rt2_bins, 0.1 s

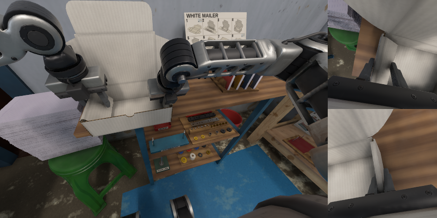R 438 -104 865, 55 -1 -84, -1 -100 0, 9. L 436 111 887, 25 -4 -97, 1 -100 4, 41. Base. Head -15 42. Camera 121 -22 1112, 72 -19 -67, -26 -97 0

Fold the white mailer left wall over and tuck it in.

0 128 128 128 128 128 128 255 131 129 125 129 105 129 164 128 128 128 128 128
